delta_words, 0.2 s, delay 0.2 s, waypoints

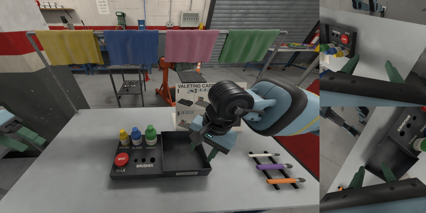R 139 343 189, -7 100 -5, -77 -2 64, 48. L -426 314 200, 36 93 3, -93 36 -5, 75. Base. Camera 1336, 0 62 79, 100 0 0

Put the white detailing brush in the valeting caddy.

R right 91 down 9 away 19 tipnear 5 cw 12 tipleft 7 close 3 L right 0 B500500500
